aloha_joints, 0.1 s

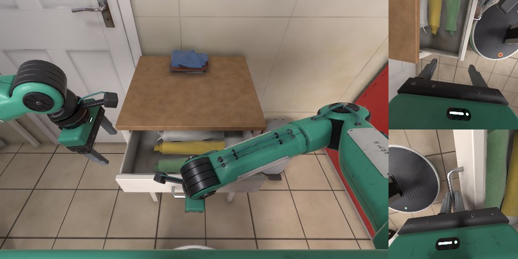R joints 71 19 -102 128 53 -85 22, 349 10 723, 17 10 -98, 99 1 17, 10. L joints 80 65 -75 136 90 -86 -20, 418 230 896, 9 -18 -98, -100 0 -10, 80. Torso joints 521. Base. Head 0 50. Camera 130 1 1307, 64 0 -77, 0 -100 0
[1.395, 1.135, -1.301, 2.372, 1.566, -1.501, -0.352, 0.73, 1.247, 0.329, -1.785, 2.242, 0.933, -1.492, 0.384, 0.09, 0.521, 0.000, 0.000, 0.000, 0.000, 0.873]

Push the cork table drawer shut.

[1.395, 1.135, -1.301, 2.372, 1.567, -1.501, -0.352, 0.73, 1.264, 0.340, -1.783, 2.207, 0.907, -1.480, 0.353, 0.07, 0.521, 0.000, 0.000, 0.000, 0.000, 0.873]
